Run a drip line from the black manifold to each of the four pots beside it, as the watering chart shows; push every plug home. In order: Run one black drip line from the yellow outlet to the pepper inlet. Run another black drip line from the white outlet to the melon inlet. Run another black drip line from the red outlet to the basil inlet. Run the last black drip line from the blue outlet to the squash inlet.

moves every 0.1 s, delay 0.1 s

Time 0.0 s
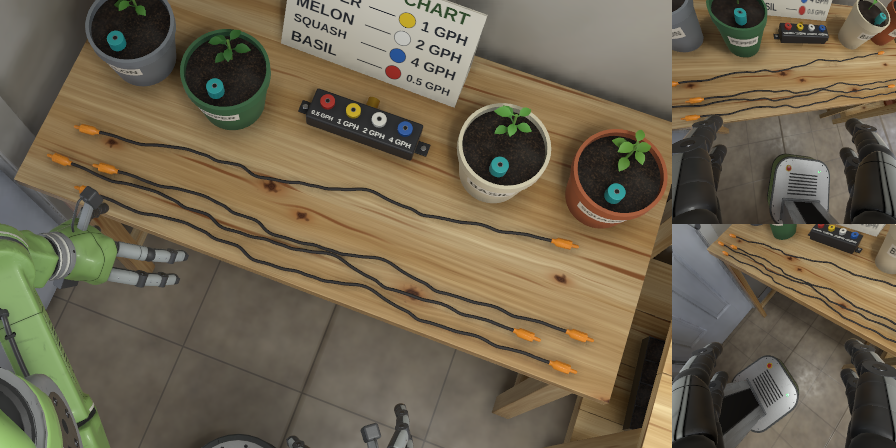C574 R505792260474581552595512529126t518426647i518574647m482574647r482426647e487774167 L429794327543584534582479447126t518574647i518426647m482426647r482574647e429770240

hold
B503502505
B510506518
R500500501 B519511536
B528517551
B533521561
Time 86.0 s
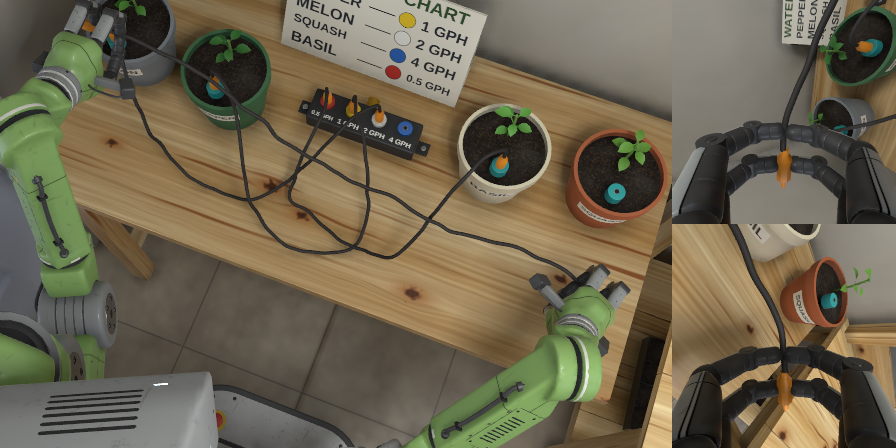C574 R595816316537572559563434541000t519491629i518507630m482512628r482488629e517813245 L423770401528545585484589458000t518508629i518493629m482489628r482513628e408804303

R510485504517505502500 L552493490508514484500
R507485507517504502500 L557500486505515484500
R504486509517503502500 L560505482503515482500
R502487511517503503500 L559509479501514480500
R501488512517503504500 L554512478500512478500
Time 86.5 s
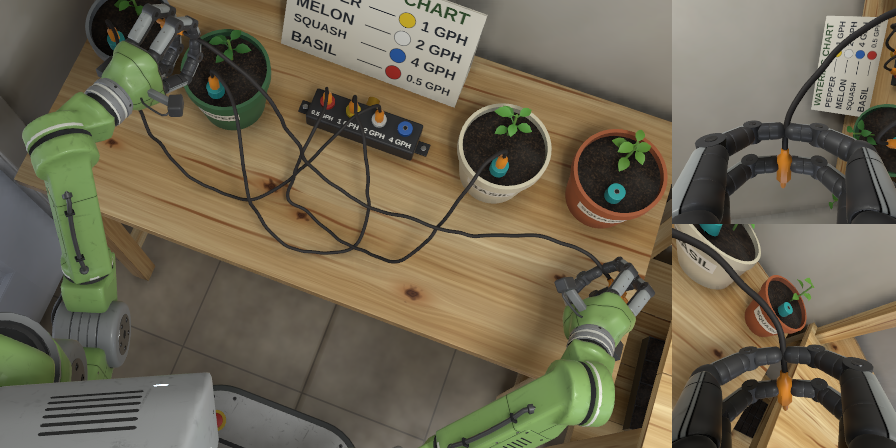C574 R600807320540552575568428514000t519491629i518507630m482512628r482488629e516815244 L453766395559521578504596472000t518508629i518493630m482489628r482513628e412812297

R499489513517502505500 L549514479498511475500
R498490514517502506500 L544516481497509474500
R498491514517502506500 L540516484496507473500
R499492514516501507500 L537517486494505472500
R500493514516500508500 L535518488493503472500
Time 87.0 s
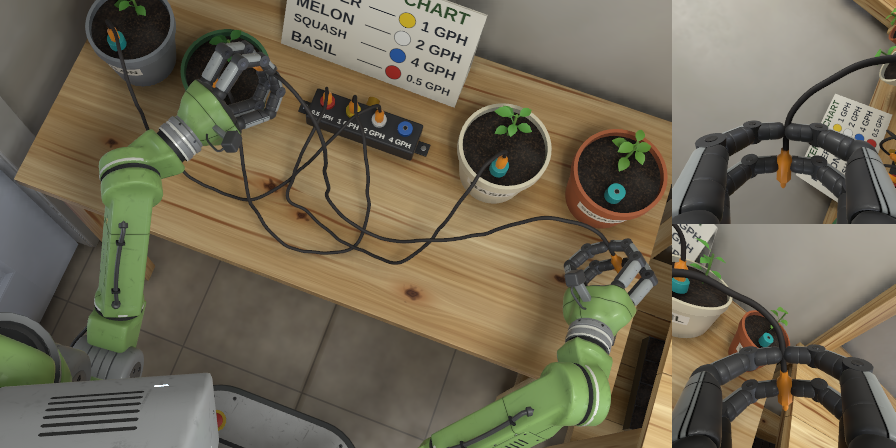C574 R601801328540530586575435488000t519491629i518507630m482512628r482488629e515818243 L479772385574493567540585465000t518508628i518493630m482489628r482513628e414822284

R501493513516500508500 L534518491492501472500
R502494512515500508500t500518487 L533519494491499473500
R503495512514500508500e505507504 L530519497490498476500i500528476
R504496512513500508500e507508505 L528519499490497478500e503496500
R504495512512499508500 L528517500490496479500
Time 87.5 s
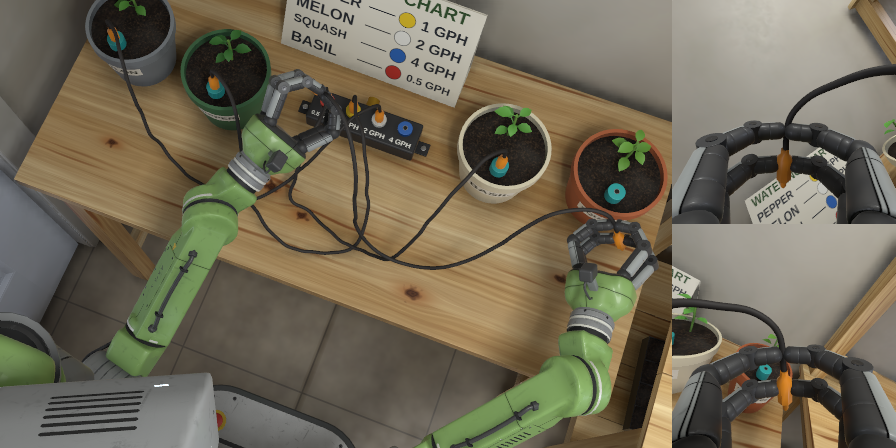C574 R602797336537511592584453472000t519491629i518507630m482512628r482488629e516821244 L497780381564468570574550454000t518508628i518494630m482489628r482513628e415825278

R505496513511499509500 L533517500488494477500e515456508
R506497514511499510500 L533523503484491476500e526469514
R507498515511499511500 L530528509482488481500e535485518
R507499517511499513500 L531527512482486484500r500472480
R508499519509499514500 L530530513480484490500
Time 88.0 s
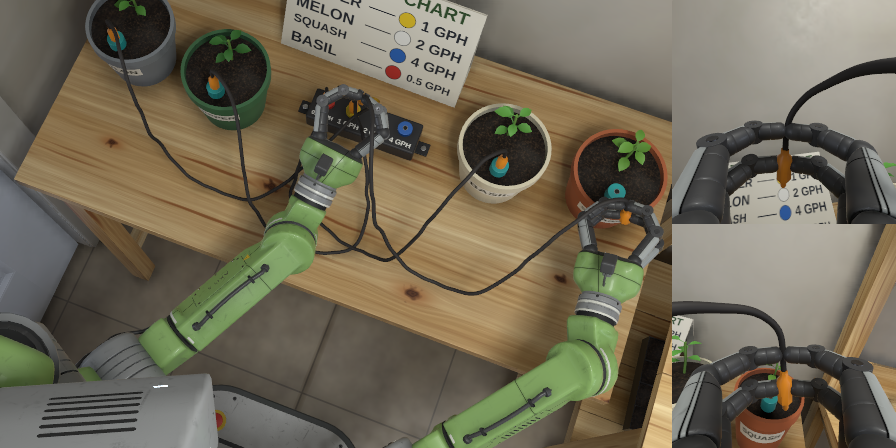C574 R605796343534498594591475466000t519491629i518507630m482512628r482488629e521822248 L512790384542466584591508458000t519508629i518494630m482489628r482513628e425812284

R508502521507498514500 L528533514479484496500
R508506522503498512500 L526540515480485503500m500527481
R507512522500499508500 L524547517483488507500
R505517517500500504500 L518552515489493508500
R502518510 L510550511495498506500i500528476
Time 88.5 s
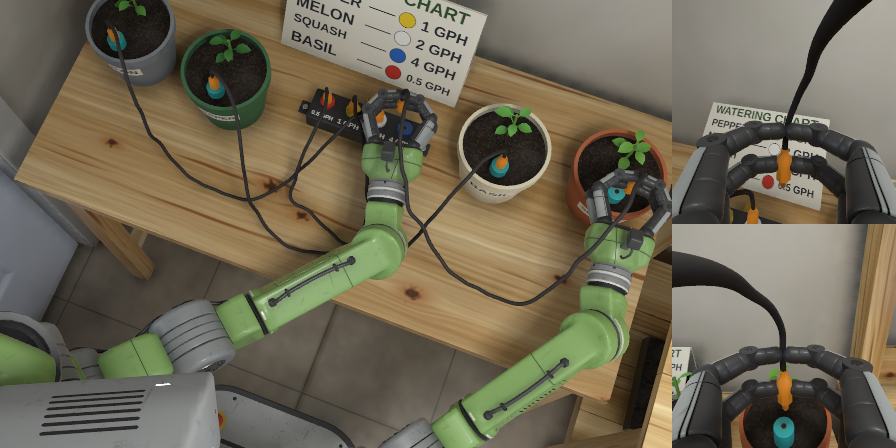C574 R610799355533496594595500467000t519491629i518507630m482512628r482488629e528819254 L527811393514494599599494486000t519508629i518494630m482489628r482512628e451803294

R499515504 L503542505
R498510501 L500529502
R498505499499500500500 L499515500
L499504500
hold
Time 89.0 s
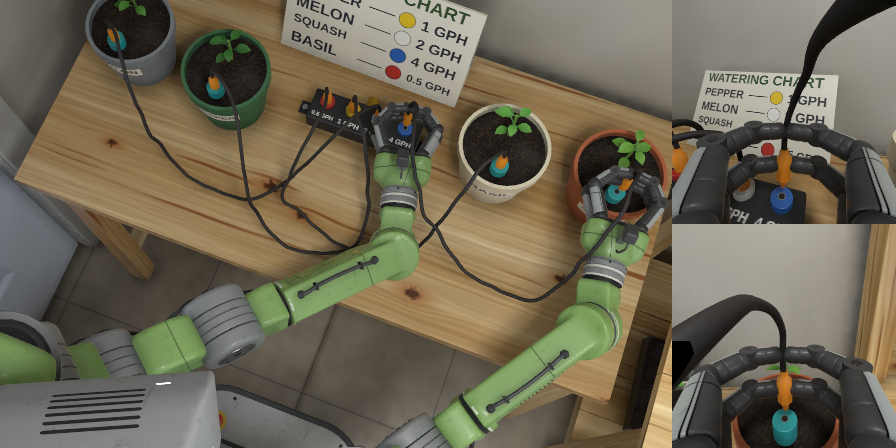C574 R611807358533496594594501467000t519491629i518507630m482512628r482488629e528821255 L530830396512498599599498488000t519508629i518494630m482489628r482512628e459804299

hold
hold
hold
R498498500 L498499500
R498498501
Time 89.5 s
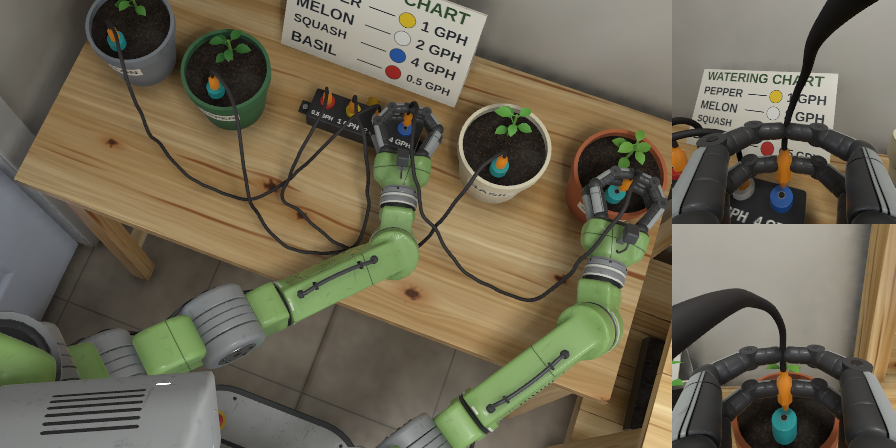C574 R611807358533497594594501467000t519491629i518507630m482512628r482488629e528821255 L530831397512499599599498488000t519508629i518494630m482489628r482512628e459804299

hold
L499499500
hold
hold
hold
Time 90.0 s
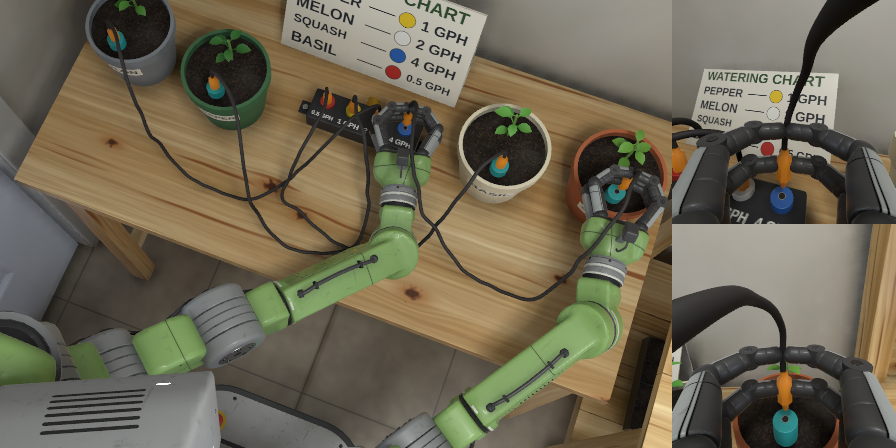C574 R611806359533497594594501467000t519491629i518507630m482512628r482488629e528820255 L530831397512499599599498488000t519508629i518494630m482489628r482512628e459804299

R498504499501500500500 L498504499
R498509499 L498509499500500501500
R498510500e500501500 L499511499e503506502
R499508500e500501500 L499508500e502506501
R498508499e501500501 L498508499e502504501
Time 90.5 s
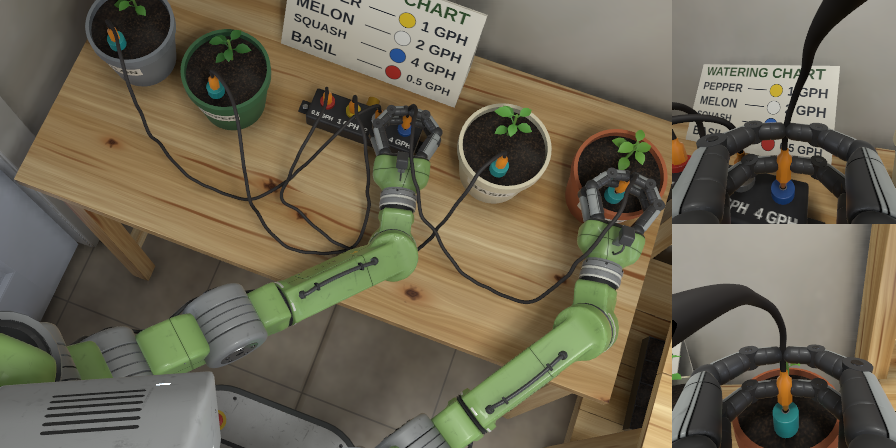C574 R611810359533496594594502467000t519491629i518507630m482512628r482488629e528821255 L530835397512499599599499488000t519508629i518494630m482489628r482512628e460806300

R498510499 L498510498e503502502
R499515499 L498513498
R499520500 L499516499
R499522500 L499517499
R499524500 L498519499
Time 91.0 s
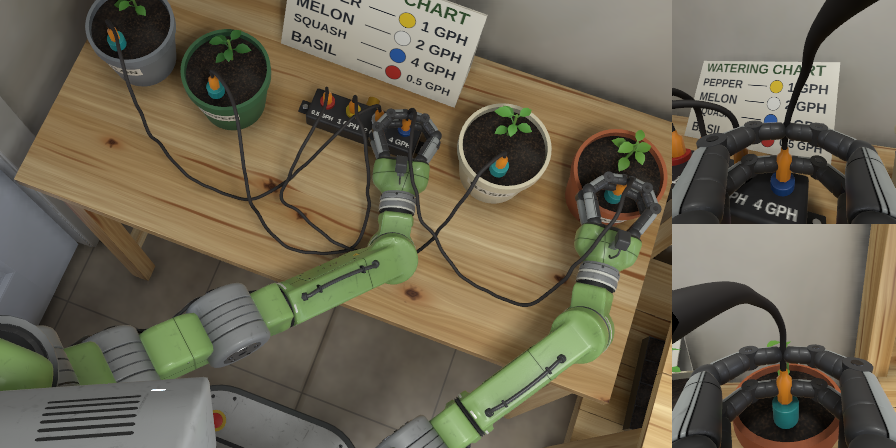C574 R611813358533494594594501467000t519491629i518507630m482512629r482488629e528822255 L530837396512498599599498488000t519508629i518494630m482489629r482512629e461806300

R499521500 Lt500482487m500527480
R499519500
R499510501 L498508500
R499501501 L498502500
R499497501 L499498501
